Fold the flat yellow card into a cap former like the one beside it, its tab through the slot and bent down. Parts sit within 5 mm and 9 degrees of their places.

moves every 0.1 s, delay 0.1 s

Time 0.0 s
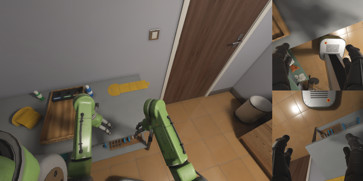C550 R517669316500600500401500514126t518426647i518574647m482574647r482426647e544621245 L443669322500600500599500486126t518574647i518426647m482426647r482574647e451625248

R500499499 L500499499
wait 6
B501500501
B507499508
B517499519
R501501501 B528499530
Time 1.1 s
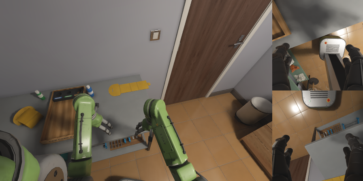C550 R517668317500600500401500514126t518426647i518574647m482574647r482426647e544621246 L443668323500600500599500486126t518574647i518426647m482426647r482574647e451625249

B538498539
B545498547
B550498552
B552498555
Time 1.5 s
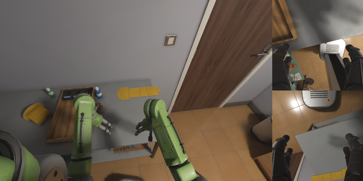C550 R517669316500600500401500514126t518426647i518574647m482574647r482426647e543621242 L443669323500600500599500486126t518574647i518426647m482426647r482574647e450625247

L499500498 B553498556
B550499553
B545499549
B539498542
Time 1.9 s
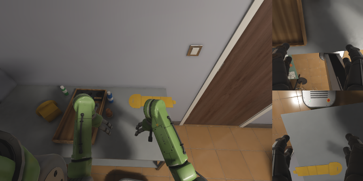C550 R517669315500600500401500514126t518426647i518574647m482574647r482426647e543621241 L443669322500600500599500486126t518574647i518426647m482426647r482574647e450625246

B531498533
B521499522
B509500510
hold
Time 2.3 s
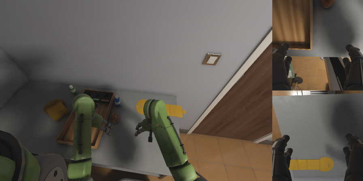C550 R517669314500600499401500514126t518426647i518574647m482574647r482426647e544620242 L443669321500600500599500486126t518574647i518426647m482426647r482574647e450625245

hold
hold
hold
hold
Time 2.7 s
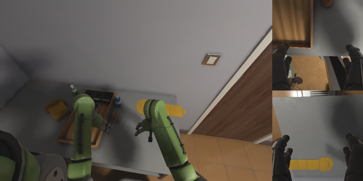C550 R517668316500600500401500514126t518426647i518574647m482574647r482426647e544621246 L443668323500600500599500486126t518574647i518426647m482426647r482574647e451625249

hold
hold
hold
hold
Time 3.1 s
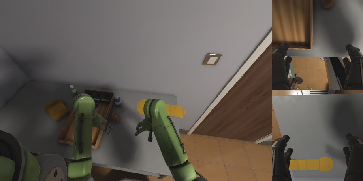C550 R517669316500600500401500514126t518426647i518574647m482574647r482426647e544621244 L443669322500600500599500486126t518574647i518426647m482426647r482574647e450625247

R504497506500494500500t500501500i500499500m500499500r500501500 L502497505500512500500t500499500i500501500m500501500r500499500
R509496517500488500500t500507500i500494500m500494500r500506500 L505496515500525500500t500493500i500507500m500507500r500493500
R513494526500486500500t500512500i500488500m500488500r500512500 L507495524500536500500t500488500i500512500m500512500r500488500
R517493531500485500500t500511500i500489500m500489500r500511500 L509494528500543500500t500489500i500511500m500511500r500489500e499496527
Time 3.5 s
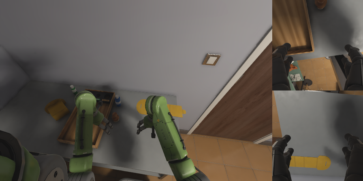C550 R520668321500600500400500503122t518431647i518569647m482569647r482431647e543620249 L444668327500600500592500461122t518569647i518431647m482431647r482569647e450626253

R519493532500485500500t500508499i500490499m500490499r500510499e499493513 L510493529500546500500t500491500i500511500m500511500r500489500e500493528
R521492530501486500500t500506500i500489500m500489500r500511500e500491524 L511493528500547500500t500494500i500511500m500511500r500489500
R522492527500486500500t500505500i500489500m500489500r500511500e501496514 L512492526501547500500t500496500i500511500m500511500r500489500e501495527
R523491527501486500500t500506500i500488500m500488500r500512500e503489524 L513491525501547499500t500495500i500511500m500511500r500489500
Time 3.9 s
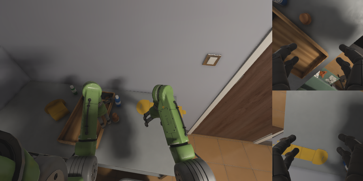C550 R528665334500600500402500480096t518443647i518555647m482555647r482445647e543616258 L449666339500600499545499411096t518557647i518446647m482446647r482554647e450625264

R524493526500486499500t500507500i500489500m500489500r500511500 L513492525501546500500t500493500i500511500m500511500r500489500
R525493526501485499500t500508500i500489500m500489500r500511500 L514493526501546500500t500492500i500511500m500511500r500489500
R526493525501485500500t500508500i500495500m500495500r500505500 L515493526500547500500t500491500i500511500m500511500r500489500
R527493524500486500500t500509500i500495500m500495500r500505500 L515492526500547500500t500491500i500512500m500512500r500488500
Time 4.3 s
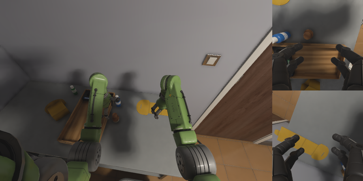C550 R539663347500600500409500459074t518452647i518541647m482541647r482459647e545611269 L455663351500600500475500403074t518549647i518459647m482459647r482541647e452623276

R528492522501486500500t500509500 L516493525500547500500t500491500i500512500m500512500r500488500
R529492521501486500500t500501500i500493499m500493499r500507499 L516493524501547500500t500492500i500512500m500512500r500488500
R530493519501486499500t500510499i500481497m500481497r500519497 L517492523501546499500t500489500i500513500m500513500r500487500
R531493518501486499500t500502500i500498500m500498500r500502500 L518492522500546499500t500488500i500513500m500513500r500487500
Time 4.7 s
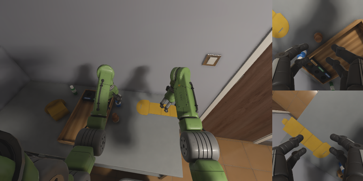C550 R551660356500600499420499440060t518459647i518535646m482535646r482465646e549606278 L461660363499600500418500443049t518538647i518473647m482473647r482527647e454621288

R531493518501486500500i500506501m500506501r500494501 L519493522500547500500t500487500i500513500m500513500r500487500
R532493517501486500500e508494512 L519493522501547500500t500487500i500506500m500506500r500494500e509488523
R532493516500486500500t500499500e515484520 L519492522501547500500t500487499i500506499m500506499r500494499
R533493515500486500500e516483521 L519492521501547500500t500495499e506495513
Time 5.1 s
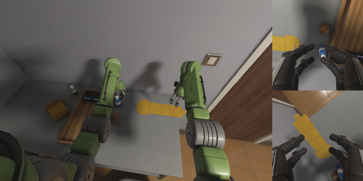C550 R565657365500600500435500424059t518462647i518537647m482537647r482463647e554601286 L470657373500600500401500511020t518521647i518485647m482485647r482515647e458617298

R534492514501485499500 L520493521501547500500t500494497i500514495m500514495r500486495
R534493512501485499500 L521493521500547500500t500498500i500501500m500501500r500499500
R534493511500486500500 L521492520500547500500t500497501
R534494510500486500500 L522493519500547500500i500495502
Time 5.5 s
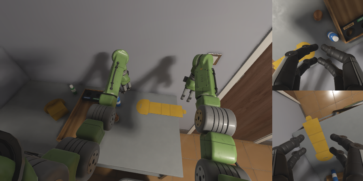C550 R580653371500600500454500411060t518462647i518537647m482537647r482463647e562592294 L479653383500600500432500574006t518514646i518492645m482492645r482508645e463611308

R534493509501486499500 L523493519501547499500t500499499i500502499m500502499r500498499
R534493507501486499500 L522492518501546499500t500490496i500516493m500516493r500484493
R529494505501486500500 L518494513501539500500t500498500i500499500m500499500r500501500
R522495503501487500500 L514495509501530500500t500497500i500503499m500504499r500496499
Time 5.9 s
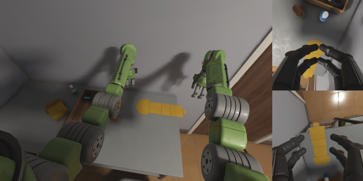C550 R595650375500600500474500403060t518462647i518537647m482537647r482463647e570585301 L488650392500600500495500600000t518509645i518496643m482494644r482506644e468602317

R511496500501492499500 L507497504501517500500t500502502i500493503m500495502r500505502
hold
Re500517503
R498499498500500500500
